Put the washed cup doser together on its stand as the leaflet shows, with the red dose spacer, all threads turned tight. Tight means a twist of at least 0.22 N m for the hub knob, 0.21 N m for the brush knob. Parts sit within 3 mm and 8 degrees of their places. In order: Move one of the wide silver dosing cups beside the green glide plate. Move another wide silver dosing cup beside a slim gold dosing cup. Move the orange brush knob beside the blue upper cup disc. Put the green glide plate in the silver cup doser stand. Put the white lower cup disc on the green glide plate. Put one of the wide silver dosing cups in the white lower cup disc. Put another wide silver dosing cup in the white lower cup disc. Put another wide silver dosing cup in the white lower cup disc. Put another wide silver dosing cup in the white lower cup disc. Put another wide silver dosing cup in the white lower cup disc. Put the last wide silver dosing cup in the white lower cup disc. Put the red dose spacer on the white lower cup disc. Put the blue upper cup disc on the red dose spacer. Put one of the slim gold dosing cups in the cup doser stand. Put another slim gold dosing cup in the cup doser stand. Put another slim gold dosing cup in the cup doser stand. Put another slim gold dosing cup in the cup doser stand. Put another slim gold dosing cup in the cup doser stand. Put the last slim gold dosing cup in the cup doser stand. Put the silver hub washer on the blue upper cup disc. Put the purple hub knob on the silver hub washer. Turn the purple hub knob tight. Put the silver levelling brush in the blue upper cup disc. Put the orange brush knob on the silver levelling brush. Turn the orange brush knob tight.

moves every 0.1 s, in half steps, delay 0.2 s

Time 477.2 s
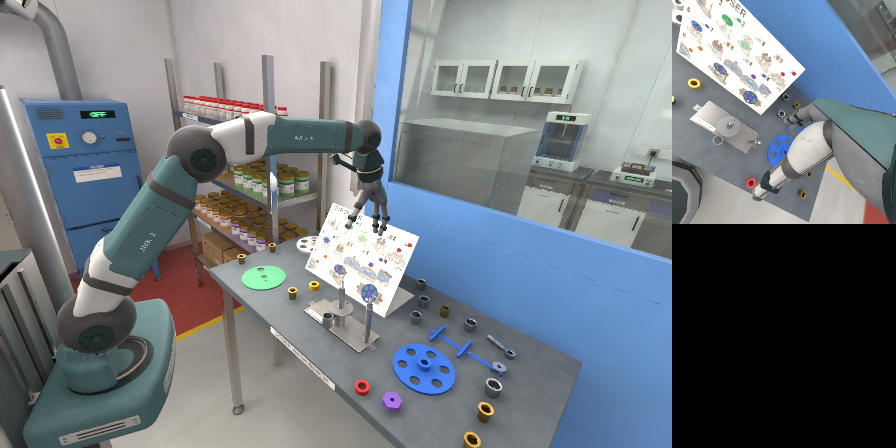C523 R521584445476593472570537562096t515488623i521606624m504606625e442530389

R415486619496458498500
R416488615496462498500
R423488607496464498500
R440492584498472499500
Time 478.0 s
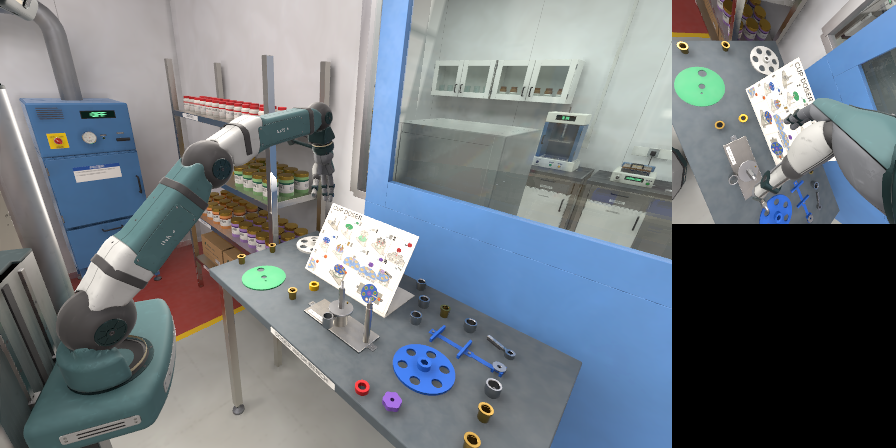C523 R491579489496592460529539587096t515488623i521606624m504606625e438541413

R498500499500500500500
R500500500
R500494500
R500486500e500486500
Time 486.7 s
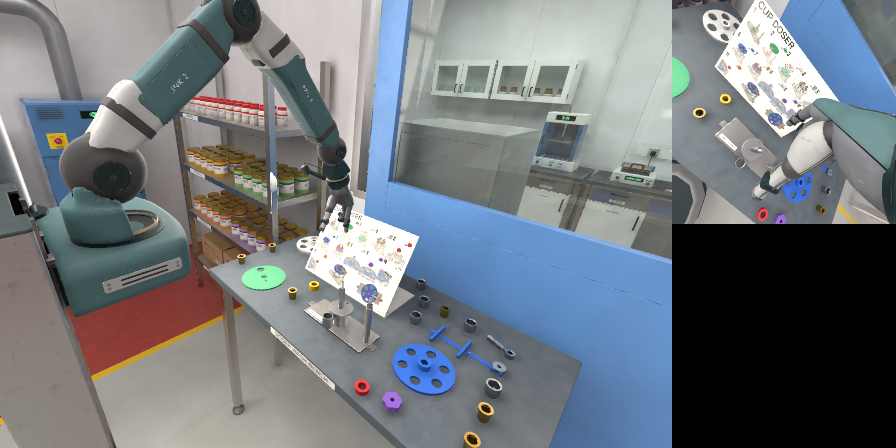C523 R502596469483594470558534574072t515488623i515605624m506544574e453473418

R500498500 B520502577
B519502573
B518501568
B516501562
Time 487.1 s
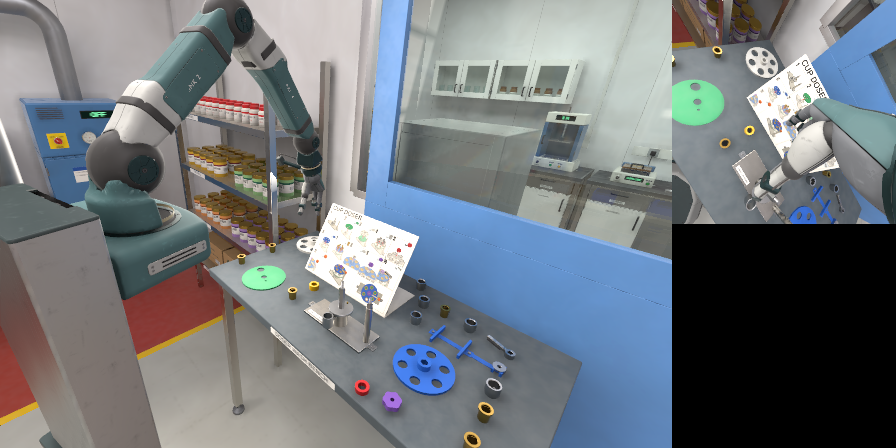C523 R477596500491594467537534586072t515488623i515605624m506544574e442473440

B514501556
B512501548
R501500498 B510501539
B508501530
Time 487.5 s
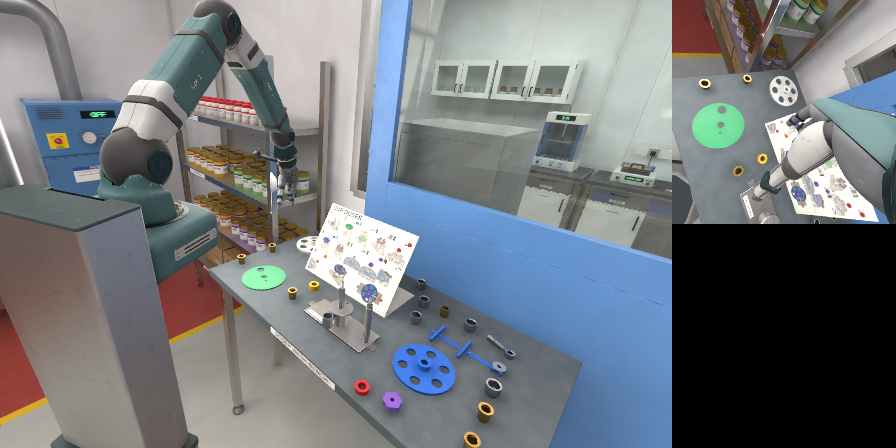C523 R458596515497594466522534591072t515488623i515605624m506544574e435473449

B505501520
B502501509
R501498498 B504501498
B513500486
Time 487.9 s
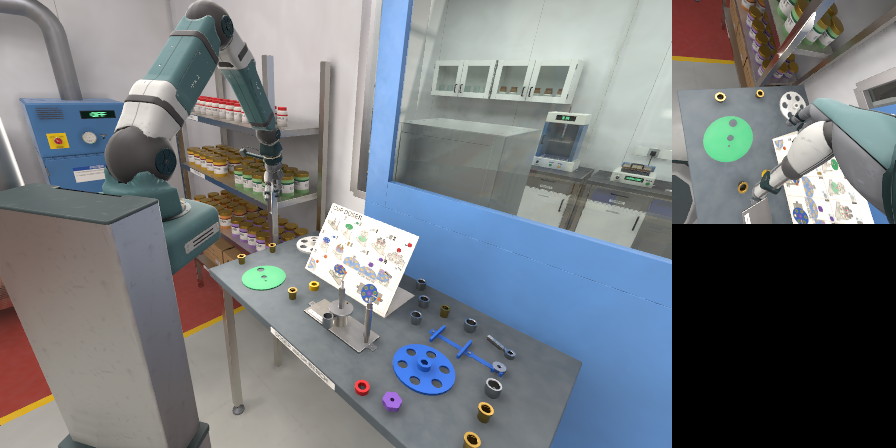C523 R446596523500594465514534593072t515488623i515605624m506544574e429473455

B525500470
R506506507 B537499455
B547498442
R505502503 B555497433
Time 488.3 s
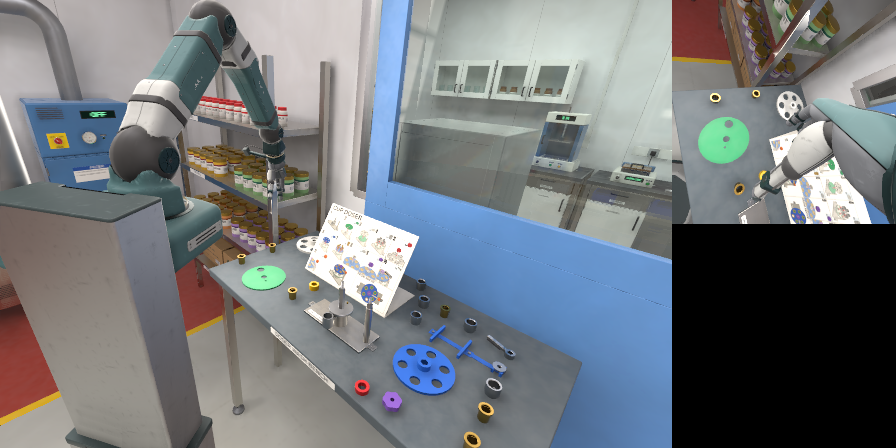C523 R452595526499594466517534593072t515488623i515605624m506544574e432473459

B561496427
B566495422
B567495421
B566495423
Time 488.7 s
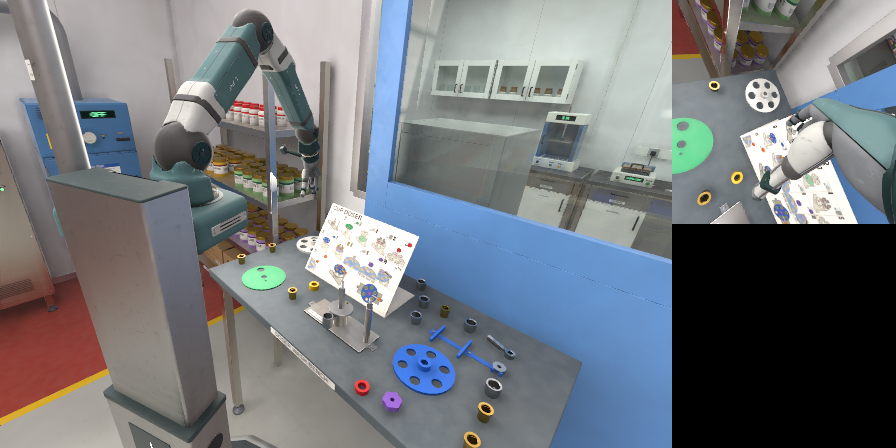C523 R488596539492594467536534587072t515488623i515605624m506544574e459473480

B562495427
B557496434
B549496444
B539497456
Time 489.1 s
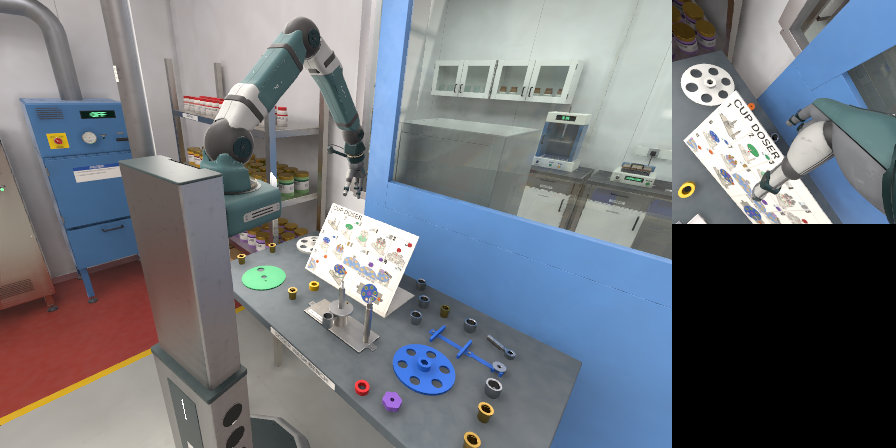C523 R524596545485594469552534578072t515488623i515605624m506544574e479473490

B528498470
R495496497 B516499485
R492496498
hold
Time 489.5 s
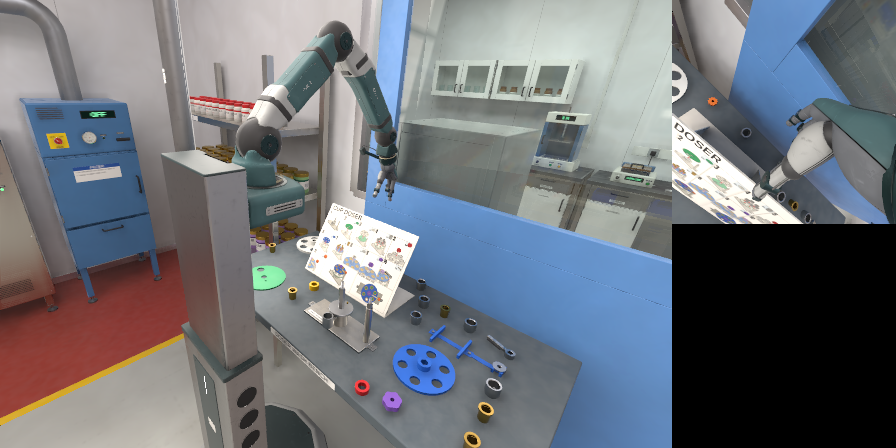C523 R552596544481594471563535570072t515488623i515605624m506544574e499473497

hold
hold
hold
R505516518500506504500t500507502i500488502 B500500500
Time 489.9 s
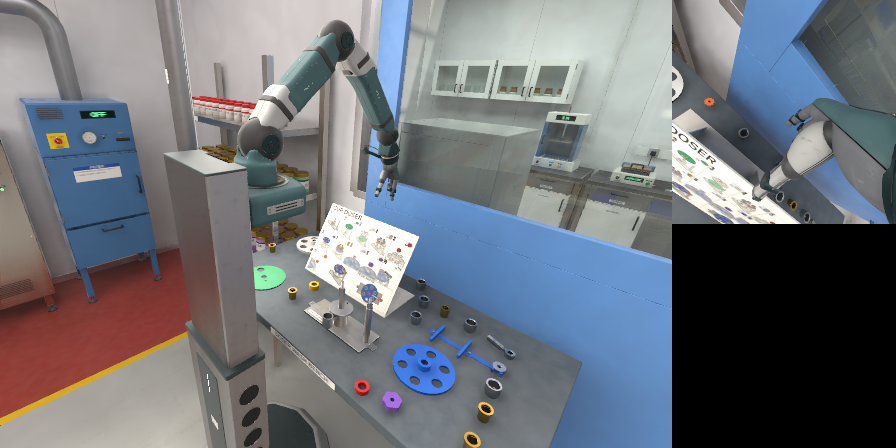C523 R551596544481594471563534570072t515488623i515605624m506544574e499473497

R506534534499512506500t500512502i500483502
R512564545500514509500t500511501i500485501
R513590548498514508500t500511500i500489500
R509604533499510506500t500509500i500491500
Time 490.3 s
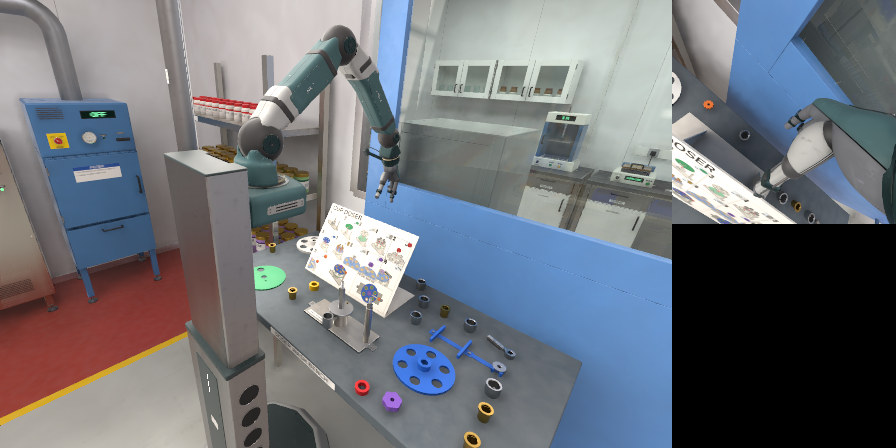C523 R552601548476593472565537566056t515496625i515592626m506544574e503480502

R502604514t500510500i500496500
R498596504t500506500i500501500
R498588499t500508500i501490499m500500499
R500586500t500501500i500497500m500499500
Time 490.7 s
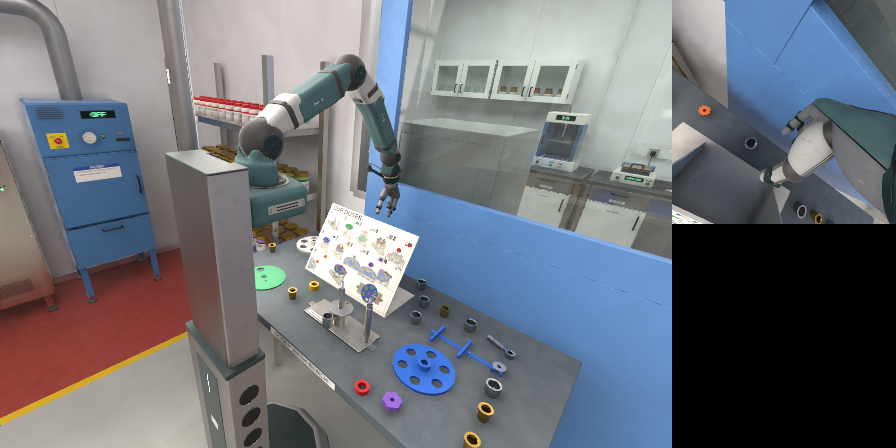C523 R553622554471592473567540562040t515508625i515583626m506544574e511497510

R502586501t500502500m500499500
R500586500t500501499
R498586499
R500584500m500501500
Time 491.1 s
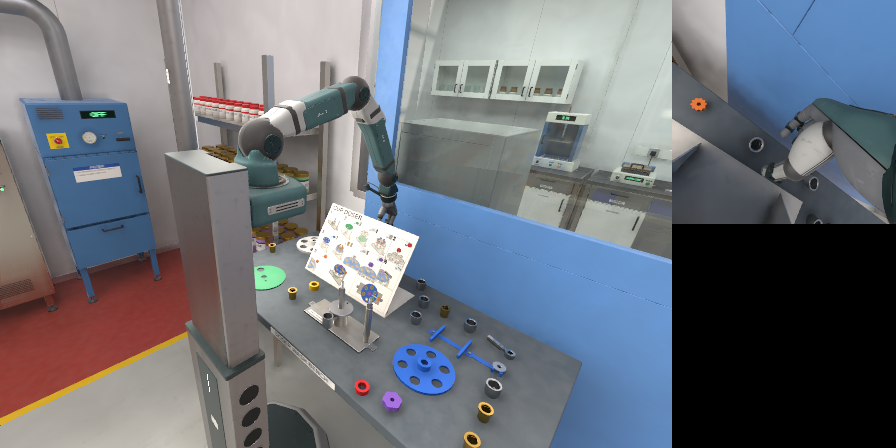C523 R553641555471592473567540562034t515512625i515579626m506543574e515511514

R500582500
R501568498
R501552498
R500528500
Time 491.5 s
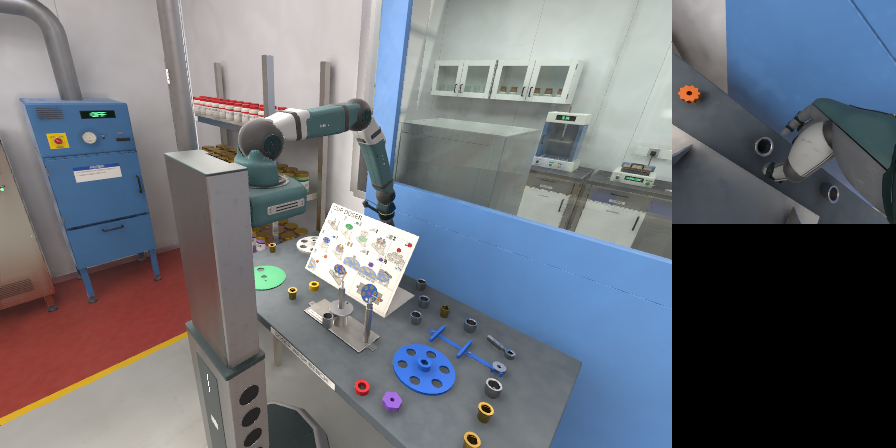C523 R553657555471592473567540562034t515513624i515580626m506544574e517523516

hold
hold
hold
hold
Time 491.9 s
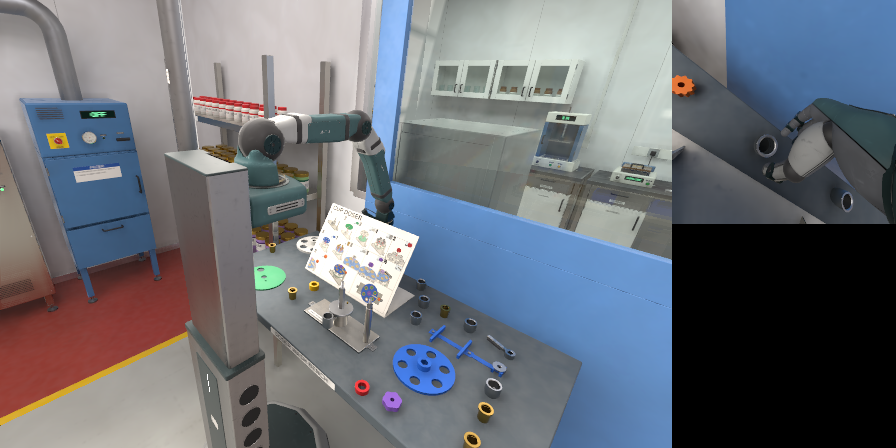C523 R553664555471592473568539562034t515513624i515580626m506544574e517529516

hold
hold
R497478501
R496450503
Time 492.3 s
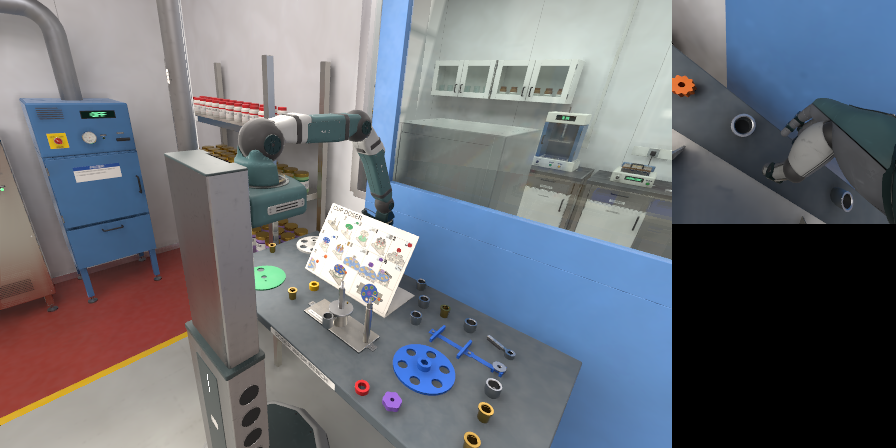C523 R553664555471592473568539562034t515513624i515580626m506544574e517529516

R497418505
R495396506500498500500
R492382507
R490376511499496502500
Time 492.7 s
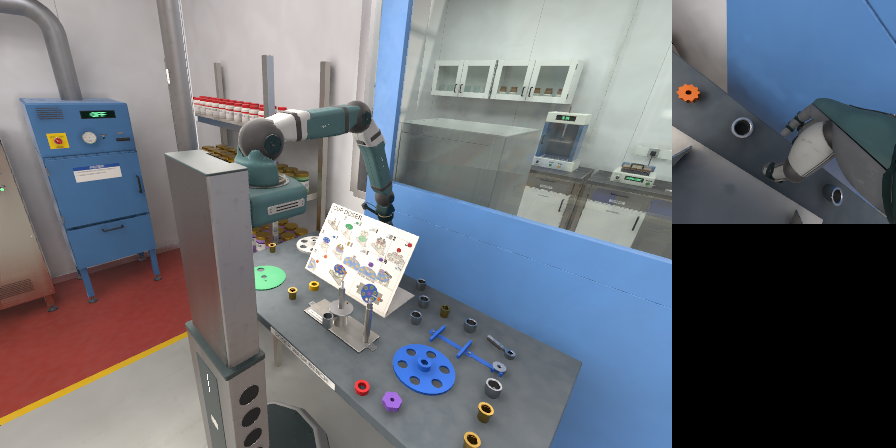C523 R553651555472592474568539563034t515513624i515580626m506544574e515515515

R477380525500492500500
R466394539501488498500
R459442545503488499500
R463494540503490499500
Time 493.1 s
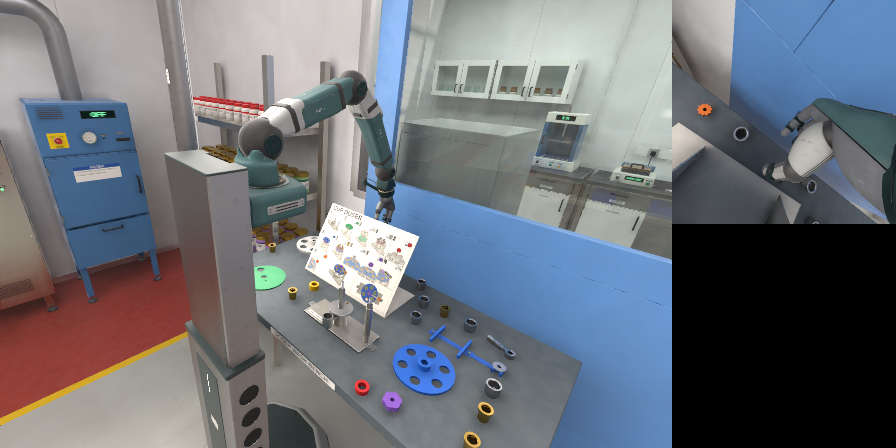C523 R550629558473593473566538565034t515513624i515580626m506544574e510499513

R479544525
R493572510500498500500
R498586504
R500586500
